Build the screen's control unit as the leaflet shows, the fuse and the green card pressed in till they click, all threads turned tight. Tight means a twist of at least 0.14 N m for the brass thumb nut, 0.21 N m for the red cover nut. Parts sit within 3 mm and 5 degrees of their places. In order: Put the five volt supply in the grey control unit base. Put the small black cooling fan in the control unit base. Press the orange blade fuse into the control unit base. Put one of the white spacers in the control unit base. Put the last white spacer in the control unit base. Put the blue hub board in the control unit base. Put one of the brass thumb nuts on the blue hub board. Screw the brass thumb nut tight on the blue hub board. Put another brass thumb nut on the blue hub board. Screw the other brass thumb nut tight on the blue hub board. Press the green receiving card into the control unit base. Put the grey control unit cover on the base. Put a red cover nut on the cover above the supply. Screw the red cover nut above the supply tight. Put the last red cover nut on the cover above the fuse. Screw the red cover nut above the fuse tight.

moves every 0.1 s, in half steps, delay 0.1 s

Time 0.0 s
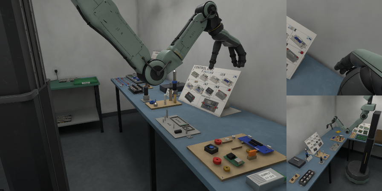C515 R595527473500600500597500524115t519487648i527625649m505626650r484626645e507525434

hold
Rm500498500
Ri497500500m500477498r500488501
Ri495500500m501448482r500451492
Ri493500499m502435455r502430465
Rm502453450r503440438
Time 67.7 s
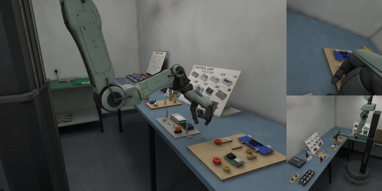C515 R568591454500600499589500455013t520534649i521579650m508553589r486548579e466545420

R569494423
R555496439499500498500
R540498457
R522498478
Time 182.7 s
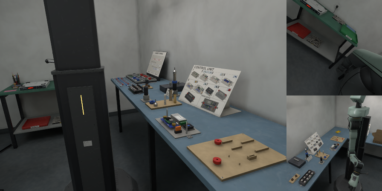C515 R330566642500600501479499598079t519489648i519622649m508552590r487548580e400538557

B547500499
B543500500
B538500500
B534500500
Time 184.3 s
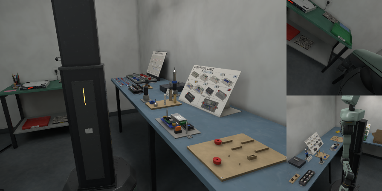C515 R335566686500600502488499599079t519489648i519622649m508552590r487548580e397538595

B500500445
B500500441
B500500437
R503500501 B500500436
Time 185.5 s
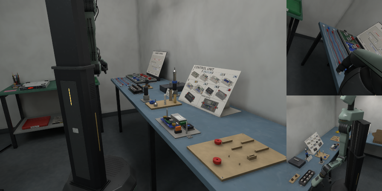C515 R402566704501600501539499592079t519489648i519622649m508552590r487548580e410538594

R497500499 B500500479
B500500488
hold
hold
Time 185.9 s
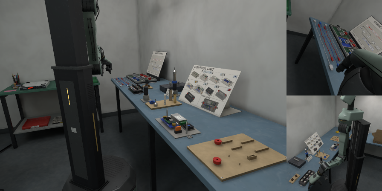C515 R409566704501600501544499590079t519489648i519622649m508552590r487548580e411538594

hold
R526502495500504500500 B500500500
R556504491500508500500
R578504488500512500500
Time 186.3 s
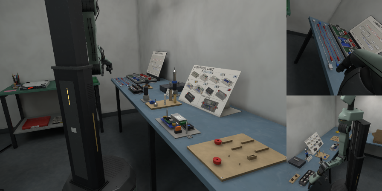C515 R412566703501600501546499589079t519489648i519622649m508552590r487548580e411538592

R590504486500514500500
R600506484500514500500
R604508483500516500500
R606508482499516498500
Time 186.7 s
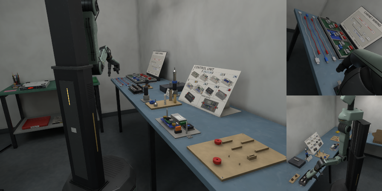C515 R430567700500600501553499585079t519489648i519622649m508552590r487548580e412538591

R606506482499516498500
R606506482499516498500
R608508482501516497500
R609508484501516497500
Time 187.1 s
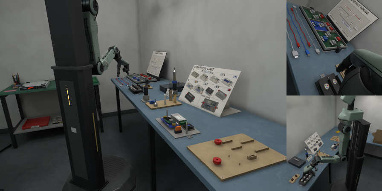C515 R456569696500600500564500577079t519489648i519622649m508552590r487548580e413538593

R607506484499516498500
R607506484499516498500
R609506484499518498500
R606506482499518498500
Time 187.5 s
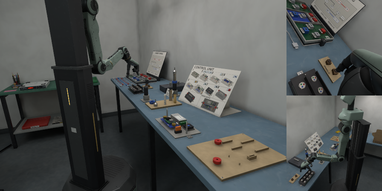C515 R477570693500600501572500570079t519489648i519622649m508552590r487548580e417538597

R607506484499516498500
R607506484499516496500
R607506484499516496500
R607506484499516498500
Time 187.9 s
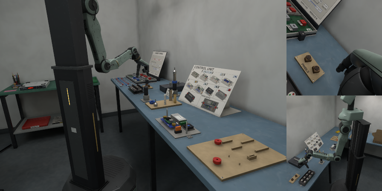C515 R501572689500600500580500560079t519489648i519622649m508552590r487548580e425536604

R609506484501516497500
R609506484499516498500
R607506484499516498500
R607506484499516498500
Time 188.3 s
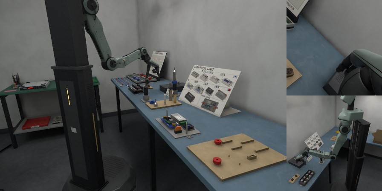C515 R527574684499600500587501549079t519489648i519622649m508552590r487548580e440531612

R607506484499516498500
R607504484501516497500
R605504485501516497500
R599506487499516498500
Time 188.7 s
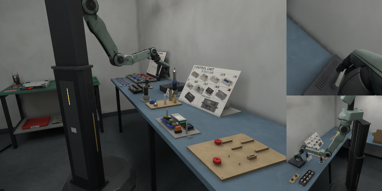C515 R548575681499600500592501540079t519489648i519622649m508552590r487548580e452526616

R589504488499514498500
R575502489501512497500
R557502493501508497500
R533500497
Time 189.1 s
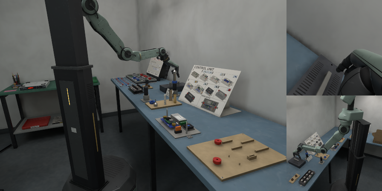C515 R567576678499600500596501530079t519489648i519622649m508552590r487548580e466516620

R509498501499502498500
hold
R497500503499500498500
R499502504
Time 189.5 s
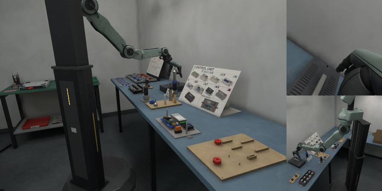C515 R571577677499600500596501527079t519489648i519622649m508552590r487548580e469513621

R501518508
R501536515
R500542519499498498500
R498540518
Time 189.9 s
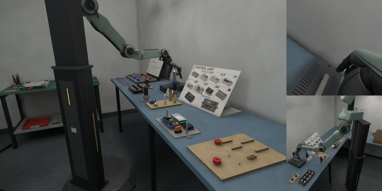C515 R572581679500600500596500528079t519489648i519622649m508552590r487548580e470512623

R498534513
R499528509
R499514504502500499500
R501504502
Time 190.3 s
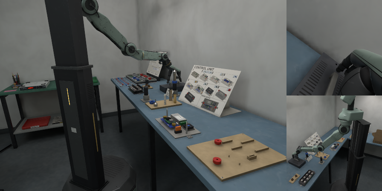C515 R571588682500600499596500529079t519489648i519622649m508552590r487548580e473509626

R500500500
hold
Rt500504501i500497501
Rt500507501i500493501
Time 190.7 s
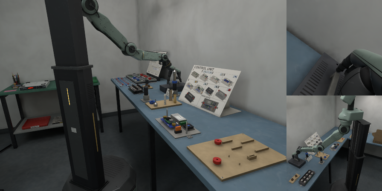C515 R571589682501600500596499529079t519489648i519622649m508552590r487548580e473509626

Ri500494501
Rt500504500i500496500
Rt500503499i500497499
Rt500503500
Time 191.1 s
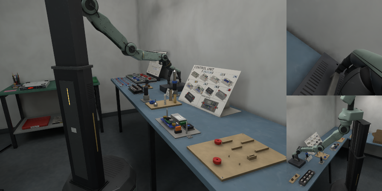C515 R571589682501600500596499529069t520496649i519615650m508552590r487548580e473509626

Rt500499500i500501500
Rt500509502i500491502m500500498r500500499
Rt500520502i501481502m500499496r500500496
Rt501528501i502473501
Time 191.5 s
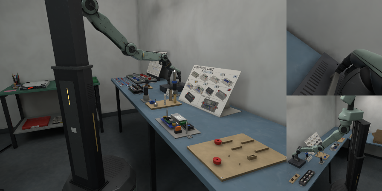C515 R571589682501600500596499529067t520497649i519614650m508552590r487548580e473509626

Rm500500496r500500496
Rm500500496r500500497
Rm500500496r500500497
Rm500500496r500501497
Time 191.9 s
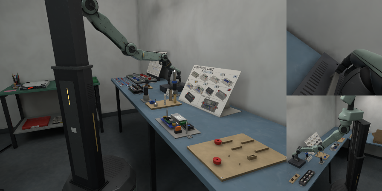C515 R571589682501600500596499528064t520499649i520612651m508552584r487548575e473509626

Rm500500496r500501497
R500498500
R500484500m500500497r500501497
R498466501
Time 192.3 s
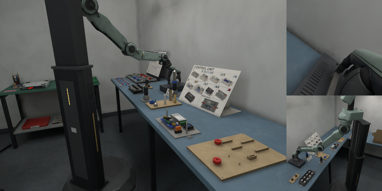C515 R571589682500600500596500529063t520499649i520612651m508552579r487549571e473509626

R487452500m500501498r500501498
R473446496r500501498
R461446492500502500500
R451448487m500502499r500501499
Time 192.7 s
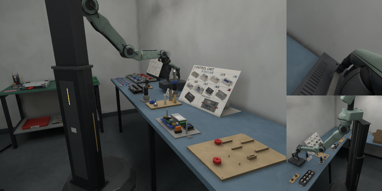C515 R569580682501600500596499528064t520499649i520612651m508553577r487551568e468514623

R444452483498504501500
R434452480499506503500
R425454477499506503500
R415456474498506501500
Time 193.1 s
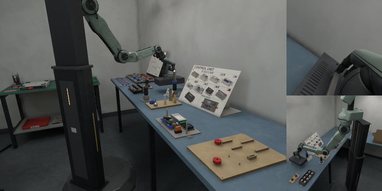C515 R556569678501600500597499525065t520499649i520612651m508554576r487551567e457522618

R407456469498508501500
R404456466499510503500
R402458466499510503500
R402458466499510503500
